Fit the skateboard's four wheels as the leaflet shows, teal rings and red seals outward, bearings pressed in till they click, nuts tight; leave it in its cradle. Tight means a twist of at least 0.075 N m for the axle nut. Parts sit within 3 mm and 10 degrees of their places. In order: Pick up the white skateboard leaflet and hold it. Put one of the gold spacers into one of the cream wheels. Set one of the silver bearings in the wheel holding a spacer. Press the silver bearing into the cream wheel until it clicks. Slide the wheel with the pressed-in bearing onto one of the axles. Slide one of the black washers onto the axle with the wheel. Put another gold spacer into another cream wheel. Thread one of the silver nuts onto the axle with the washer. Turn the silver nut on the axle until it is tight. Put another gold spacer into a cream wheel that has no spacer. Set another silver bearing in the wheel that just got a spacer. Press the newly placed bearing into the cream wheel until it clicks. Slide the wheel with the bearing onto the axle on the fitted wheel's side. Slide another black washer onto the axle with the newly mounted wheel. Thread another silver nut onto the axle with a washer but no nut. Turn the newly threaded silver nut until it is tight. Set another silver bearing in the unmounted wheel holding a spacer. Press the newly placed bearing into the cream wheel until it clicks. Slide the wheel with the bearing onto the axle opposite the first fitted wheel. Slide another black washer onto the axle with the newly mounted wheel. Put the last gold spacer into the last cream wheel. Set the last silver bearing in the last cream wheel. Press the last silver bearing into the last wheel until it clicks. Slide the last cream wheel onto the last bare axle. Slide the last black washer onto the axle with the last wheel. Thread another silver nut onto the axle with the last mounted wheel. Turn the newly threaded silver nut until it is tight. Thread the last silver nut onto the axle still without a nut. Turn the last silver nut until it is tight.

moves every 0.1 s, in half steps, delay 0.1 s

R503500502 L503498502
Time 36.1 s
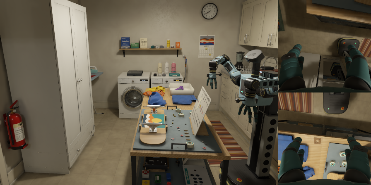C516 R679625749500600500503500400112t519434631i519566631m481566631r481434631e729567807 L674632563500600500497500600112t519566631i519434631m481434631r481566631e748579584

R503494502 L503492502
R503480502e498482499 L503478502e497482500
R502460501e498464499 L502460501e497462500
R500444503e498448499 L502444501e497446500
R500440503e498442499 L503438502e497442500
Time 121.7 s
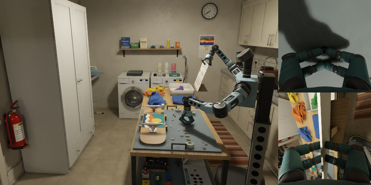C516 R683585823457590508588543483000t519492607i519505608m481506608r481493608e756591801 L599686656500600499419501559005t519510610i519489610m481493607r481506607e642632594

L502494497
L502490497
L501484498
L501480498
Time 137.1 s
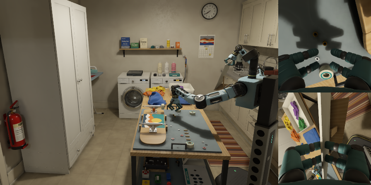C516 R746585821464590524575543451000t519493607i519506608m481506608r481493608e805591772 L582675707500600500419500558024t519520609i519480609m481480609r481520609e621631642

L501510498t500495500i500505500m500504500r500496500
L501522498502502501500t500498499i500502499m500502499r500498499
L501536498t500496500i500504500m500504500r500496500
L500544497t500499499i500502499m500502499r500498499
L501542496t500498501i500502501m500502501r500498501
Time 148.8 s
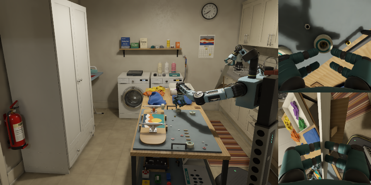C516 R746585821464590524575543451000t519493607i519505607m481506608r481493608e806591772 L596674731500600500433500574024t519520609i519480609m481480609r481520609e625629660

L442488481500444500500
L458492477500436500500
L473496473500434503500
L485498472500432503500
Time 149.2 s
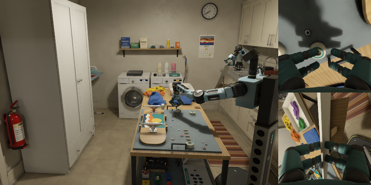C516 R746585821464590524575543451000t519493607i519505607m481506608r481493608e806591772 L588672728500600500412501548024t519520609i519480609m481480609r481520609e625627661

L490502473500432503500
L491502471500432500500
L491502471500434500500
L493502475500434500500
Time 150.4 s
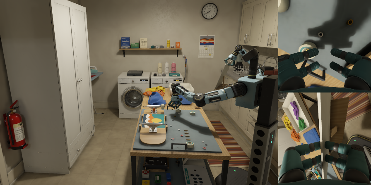C516 R746585821464590524575543451000t519493607i519505607m481506608r481493608e806591772 L584673719500600499420499439024t519520609i519480609m481480609r481520609e624632654

L496500485502434501500
L496500485502434501500
L497502483500434500500
L498500486501432498500
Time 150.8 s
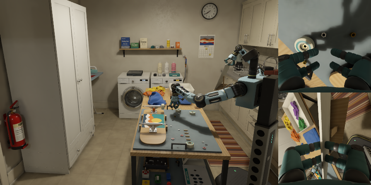C516 R746585821464590524575543451000t519493607i519505607m481506608r481493608e806591772 L584673717499600500445499417024t519520609i519480609m481480609r481520609e624633653

L498500486500434500500e501502496
L498500486500434500500
L497500483500434500500
L500502483500432500500
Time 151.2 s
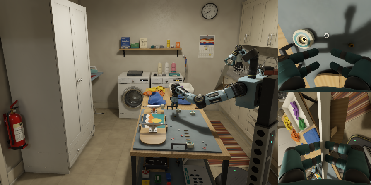C516 R746585821464590524575543451000t519493607i519505607m481506608r481493608e806591772 L583674715500600499484499401024t519520609i519480609m481480609r481520609e624634652

L504504484500432500500
L512506484500432500500
L517508483500434500500
L521508481500434500500
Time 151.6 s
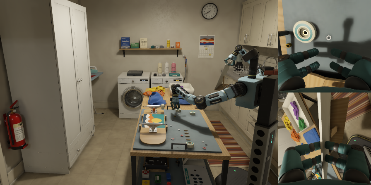C516 R746585821464590524575543451000t519493607i519505607m481506608r481493608e806591772 L584675713500600499523499403024t519520609i519480609m481480609r481520609e625637650

L522508479500434500500
L524508480500434500500
L523508482500434500500e505516479
L519506484500444500500e499504477
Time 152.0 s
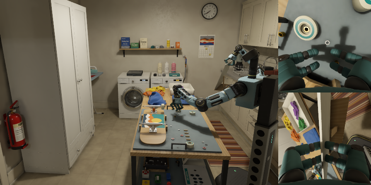C516 R746585821464590524575543451000t519493607i519505607m481506608r481493608e806591772 L588676710500600499557500418024t519520609i519480609m481480609r481520609e626641647

L515506486500456500500
L510504490500472500500
hold
hold
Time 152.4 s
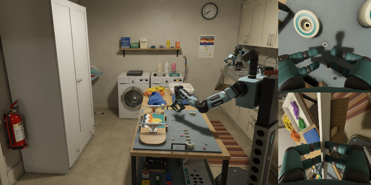C516 R746585820464590524575543451000t519493607i519505607m481506608r481493608e806591772 L590677708499600499572500431024t519520609i519480609m481480609r481520609e626641644

L501498498
hold
hold
L502502497501494498500t500499499i500501499m500501499r500499499
L504504495501486498500t500497498i500504498m500504498r500496498
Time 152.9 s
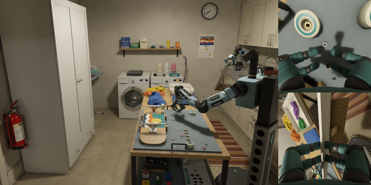C516 R746585821464590524575543451000t519493607i519505607m481506608r481493608e806591772 L590677708500600499573500431024t519520609i519480609m481480609r481520609e626641644

L504508495503478500500t500499500i500501500m500501500r500499500
L505512494502472501500t500498499i500504498m500504498r500496498
L503514492502470501500t500497501i500503501m500502501r500498501
L503514492500468500500t500499500i500502500m500502500r500498500
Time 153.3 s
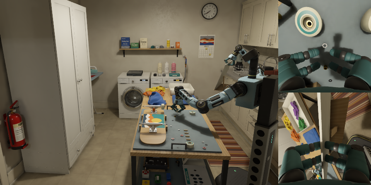C516 R746585821464590524575543451000t519493607i519505607m481506608r481493608e806591772 L590679708500600500582500443018t519517608i519483607m481484608r481517608e627643643

L503512492500468500500t500498501i500501502m500501502r500499502
L505514494501468498500t500499499i500502499m500503499r500497499
L505514494501468498500t500500501i500499501m500500501r500500501
L505514494500470500500t500500501i500500501
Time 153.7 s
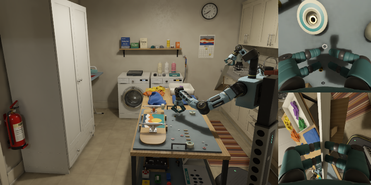C516 R746585821464590524575543451000t519493607i519505607m481506608r481493608e806591772 L591681707501600500591500458015t519516608i519485608m481485608r481515608e628645643

L504522495500476500500t500500501
L504528495502484501500
L502524497
hold
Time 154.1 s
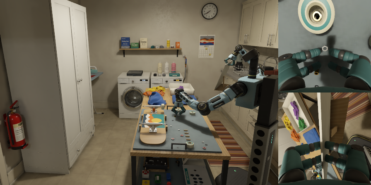C516 R746585821464590524575543451000t519493607i519505607m481506608r481493608e806591772 L591685707500600501595500469016t519516609i519484609m481484609r481516609e629647642

L500504497
L500500497500500500500
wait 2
L501500498t500495500i500505500m500505500r500495500
L501500498499498502500
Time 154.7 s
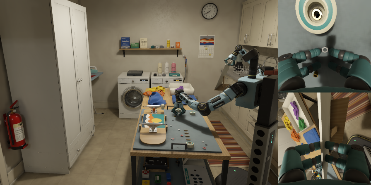C516 R746585821464590524575543451000t519493607i519505607m481506608r481493608e806591772 L591686707500600501595500469016t519516609i519484609m481484609r481516609e630647642

Lt500495500i500505500m500505500r500495500
Lt500495500i500505500m500505500r500495500
Lt500499500i500501500m500505500r500495500
Lm500505500r500495500
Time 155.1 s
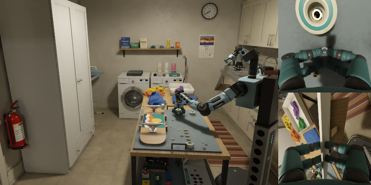C516 R746585821464590524575543451000t519493607i519505607m481506608r481493608e805591772 L591686707500600500595500470005t519510610i519489610m481490609r481510609e630647642

Lt500499500i500501500m500503500
Lt500497499i500504498m500502498r500498498
Lt500495497i500507495m500505495r500495495
L501500496t500494496i500509494m500507494r500493494
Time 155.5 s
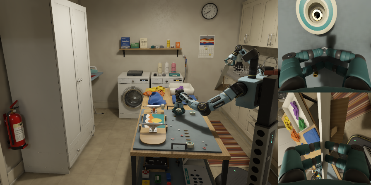C516 R746585821464590524575543451000t519493607i519505607m481506608r481493608e805591772 L591685707500600500595500470004t519509609i519490609m481493610r481507610e630647642

hold
hold
L500498497
hold
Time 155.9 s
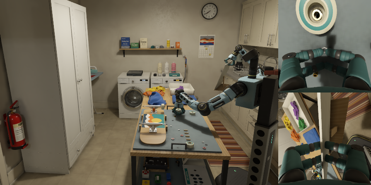C516 R746585821464590524575543451000t519493607i519505607m481506608r481493608e805591772 L591685707500600500595500470003t519509609i519490609m481494608r481506608e630647642

hold
hold
L501496498
L502494497
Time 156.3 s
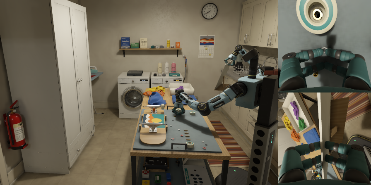C516 R746585821464590524575543451000t519493607i519505607m481506608r481493608e805591772 L591685707500600500595500470003t519509609i519490609m481494608r481506608e630647642

L502480497500500503500
L501466496503498507500
L498462496507496515500
L498470496510492520500
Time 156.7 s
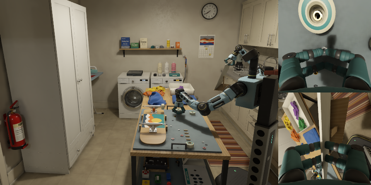C516 R746585821464590524575543451000t519493607i519505607m481506608r481493608e805591772 L591682707497600501596503471003t519509609i519490609m481494608r481506608e629646641

L499478494511490525500
Rt500509492i500487491 L499482494513490527500
L497484493513490529500
L498486496515490528500
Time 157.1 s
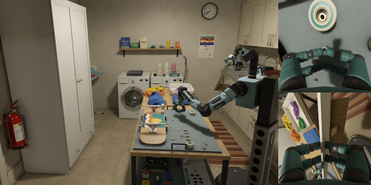C516 R746585821464590524575543451000t519493607i519505608m481506608r481493608e805591772 L591678707483598507595518476003t519509609i519490609m481494608r481506608e630648635

L498486496515490528500
L498486496512490528500
L499486494512490528500
L498486496512490528500
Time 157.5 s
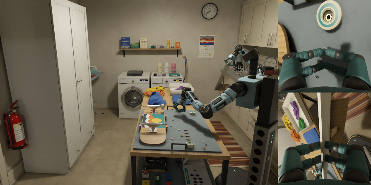C516 R746585821464590524575543451000t519493607i519506608m481506608r481493608e805591772 L590676706467594513592535484003t519509609i519490610m481494608r481506608e631649630

L496486495513490529500
L498486496513490529500
L498486496513490529500
L499486494515490528500e506500475
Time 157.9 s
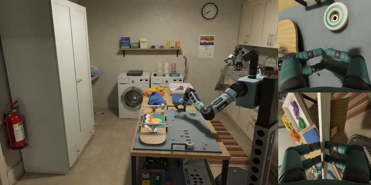C516 R746585821464590524575543451000t519493607i519506608m481506608r481493608e805591772 L589673706451586517586550492003t519509609i519490610m481494608r481506608e633650625

L498486496515490528500
L496486495513490529500
L493486493512490528500
L490488493512490528500
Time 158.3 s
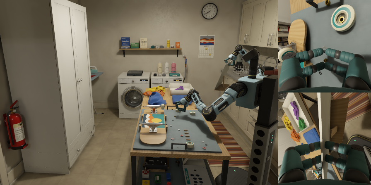C516 R746585821464590524575543451000t519493607i519506608m481506608r481493608e805591772 L588671706439577520578562500003t519509609i519490610m481494608r481506608e633650622

L483490490513490529500
L478490486513490529500
L472490485513490529500
L470490483513490529500
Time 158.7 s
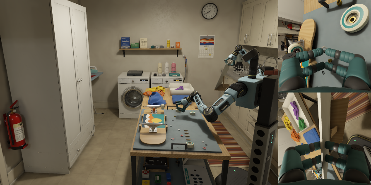C516 R746585821464590524575543451000t519493607i519506608m481506608r481493608e805591772 L585669705425563521566575510003t519509609i519490610m481494608r481506608e635651618

L467492484513490529500
L467492484513490529500
L466494483513490529500
L466492483513490529500i500510493
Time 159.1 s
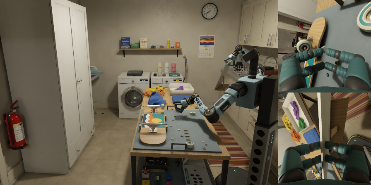C516 R746585821464590524575543451000t519493607i519506608m481506608r481493608e805591772 L580668703416550521554582519003t519509609i519490610m481494608r481506608e636651616

L466492483513490529500
L466492483513490529500
L466492483513490529500e504504498
L467492484513490529500
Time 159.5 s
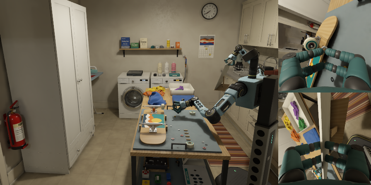C516 R746585821464590524575543451000t519493607i519506608m481506608r481493608e805591772 L573666700407533518537588529003t519509609i519490610m481494608r481506608e638652614

L467492484513490529500
L467492484512490528500
L466492483512490528500
L467492484512490528500
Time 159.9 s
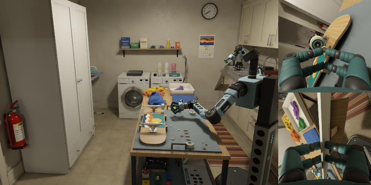C516 R746585821464590524575543451000t519493607i519506608m481506608r481493608e805591772 L567664698402516515520591537003t519509609i519490610m481494608r481506608e639654615

L471494486511492525500
L478496489509494521500
L487496491
hold
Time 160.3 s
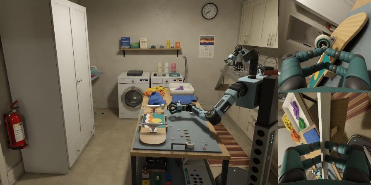C516 R746585821464590524575543451000t519493607i519506608m481506608r481493608e805591772 L563663696401503511507590543003t519509609i519490610m481494608r481506608e640655617

L498498496
hold
hold
hold
L497500498503500500500
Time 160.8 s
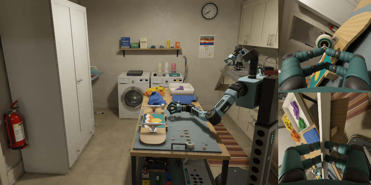C516 R746585821464590524575543451000t519493607i519506608m481506608r481493608e805591772 L562663695401500510505590543003t519509609i519490610m481494608r481506608e640655617

L492500497
L488500496
L485500497
L485500497
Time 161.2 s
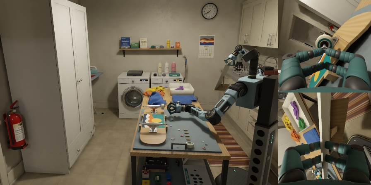C516 R746585821464590524575543451000t519493607i519506608m481506608r481493608e805591772 L560663695401500510505589544003t519509609i519490610m481494608r481506608e640655617

L487500498
L488500499
L491498499
L491498499
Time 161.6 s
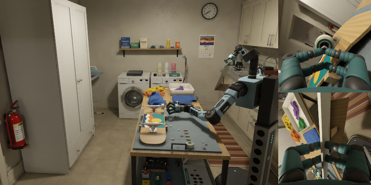C516 R746585821464590524575543451000t519493607i519506608m481506608r481493608e805591772 L558663696401500510505589544003t519509609i519490610m481494608r481506608e639655618

L491498499t500495497i500510492
L491500499
L494500498
hold
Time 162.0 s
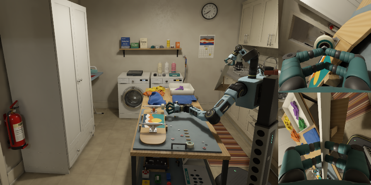C516 R746585820464590524575543451000t519493607i519506608m481506608r481493608e805591772 L557663696401500510505589544003t519509609i519490609m481494608r481506608e639655619

hold
hold
L496494495473500503500t500494496i500511491m500507495r500493495
L496490495442500505500t500493496i500512490m500508494r500492494
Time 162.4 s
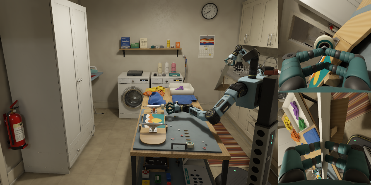C516 R746585821464590524575543451000t519493607i519506608m481506608r481493608e805591772 L557663696401500510505590544003t519509609i519490609m481494608r481506608e639655619

L496484495403498509500t500493495i500513489e470464493
L498480496376498512500r500492493
L497476500359500514500
L496476505352500514500
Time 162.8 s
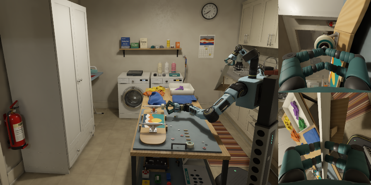C516 R746585820464590524575543451000t519493607i519506608m481506608r481493608e805591772 L557660695401500510498598483003t519509609i519490609m481495608r481505607e634649617

L499478509349500514500
L498482513349500514500
L498486516349500514500
L499490519349500514500
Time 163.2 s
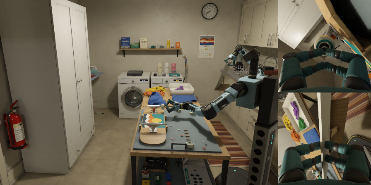C516 R746585821464590524575543451000t519493607i519506608m481506608r481493608e805591772 L557657697401500510492561421003t519509609i519490609m481495608r481505607e631644618

L499496522346498515500
L499502522348500516500e480478528
L499506522349500514500
L499512519349500514500
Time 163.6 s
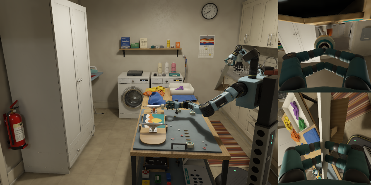C516 R746585821464590524575543451000t519493607i519506608m481506608r481493608e805591772 L557656701401500510490469405003t519509609i519490609m481495608r481505607e627640622

L498516516349500514500
L498520513347500513500
L497522508349500514500
L498524503349500514500
